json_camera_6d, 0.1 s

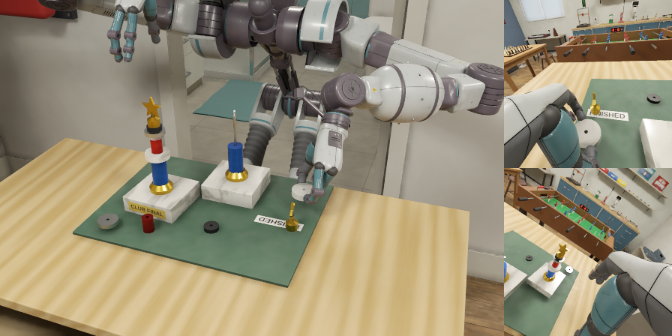R -270 -297 1286, 1 86 51, -36 48 -80, 119, tips 21 -14 152, 30 130 154, 6 130 155. L 120 58 1228, -39 82 43, -12 -51 85, 31, tips 24 -23 136, 24 -93 137, 9 -55 80. Camera 1558, -1 -86 -51
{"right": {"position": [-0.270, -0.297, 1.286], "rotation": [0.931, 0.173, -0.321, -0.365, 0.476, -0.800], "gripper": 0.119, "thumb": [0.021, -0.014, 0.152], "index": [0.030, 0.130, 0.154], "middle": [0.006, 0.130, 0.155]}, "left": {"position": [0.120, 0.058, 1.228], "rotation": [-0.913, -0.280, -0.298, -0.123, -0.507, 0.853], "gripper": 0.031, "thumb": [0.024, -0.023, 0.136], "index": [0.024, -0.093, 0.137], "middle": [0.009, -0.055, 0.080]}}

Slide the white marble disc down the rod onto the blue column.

{"right": {"position": [-0.270, -0.297, 1.286], "rotation": [0.931, 0.173, -0.322, -0.365, 0.475, -0.801], "gripper": 0.119, "thumb": [0.021, -0.014, 0.152], "index": [0.030, 0.130, 0.154], "middle": [0.006, 0.130, 0.155]}, "left": {"position": [0.111, 0.007, 1.217], "rotation": [-0.919, -0.320, -0.229, -0.036, -0.512, 0.858], "gripper": 0.016, "thumb": [0.024, -0.028, 0.135], "index": [0.025, -0.087, 0.136], "middle": [0.009, -0.055, 0.080]}}
